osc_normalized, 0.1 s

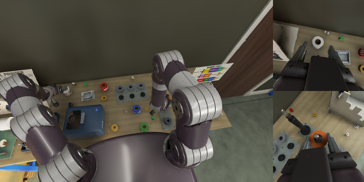R 390 -273 137, 46 -49 -74, -71 -70 2, 54. L 603 438 121, 66 0 -75, 0 -100 0, 71. Base. Camera 12 -10 902, 52 -9 -85, -16 -99 0

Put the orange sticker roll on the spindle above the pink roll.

[0.002, 0.003, -0.068, 0.000, 0.000, 0.000, -0.05, 0.000, 0.000, 0.000, 0.000, 0.000, 0.000, -0.51, 0.000, 0.000, 0.000]
